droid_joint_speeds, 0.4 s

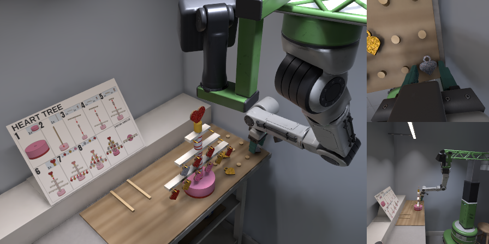R joints -65 -37 77 92 32 -73 -6, 598 -405 43, 16 -13 -98, -14 -99 10, 49. Torso joints 602. Base. Camera 169 640 962, 50 -64 -58, -81 -59 -4

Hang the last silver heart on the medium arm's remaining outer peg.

[-0.07, 0.01, 0.02, -0.14, 0.00, 0.10, -0.01, 0.48, 0.000, 0.000, 0.000, 0.000]
